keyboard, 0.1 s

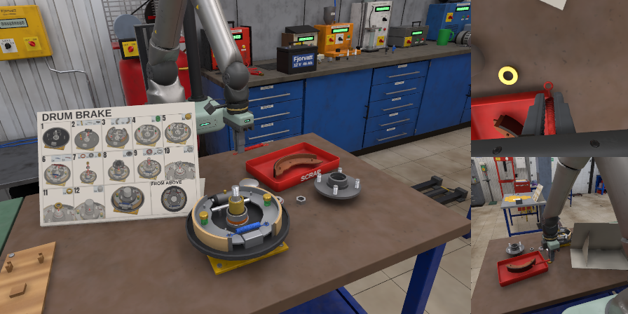R -10 399 865, 0 100 0, -49 -1 87, 11. Camera 487, -3 44 90, 100 6 0

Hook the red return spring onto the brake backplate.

> d2 r8 s21 x11
